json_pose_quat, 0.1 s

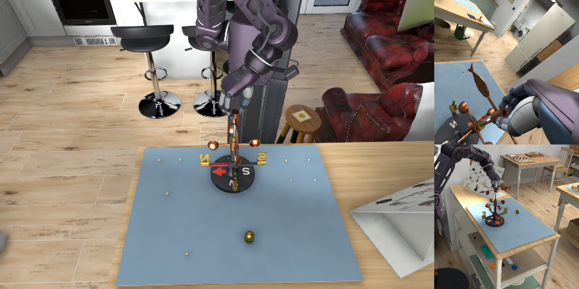R 462 38 276, 1 -2 -100, 65 -76 2, 11, tips 12 27 104, 20 51 105, 4 50 105, -8 37 47, -18 35 42. Base. Camera 956 160 721, -63 -22 -74, -32 95 -1
{"arm": {"position": [0.462, 0.038, 0.276], "rotation": [0.010, 0.938, 0.346, 0.003], "gripper": 0.011, "thumb": [0.012, 0.027, 0.104], "index": [0.020, 0.051, 0.105], "middle": [0.004, 0.050, 0.105], "ring": [-0.008, 0.037, 0.047], "little": [-0.018, 0.035, 0.042]}, "base": [0.000, 0.000, 0.000]}

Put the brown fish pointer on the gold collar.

{"arm": {"position": [0.460, 0.038, 0.266], "rotation": [0.012, 0.938, 0.346, 0.004], "gripper": 0.000, "thumb": [0.013, 0.043, 0.099], "index": [0.018, 0.042, 0.102], "middle": [0.005, 0.042, 0.102]}, "base": [0.000, 0.000, -0.001]}
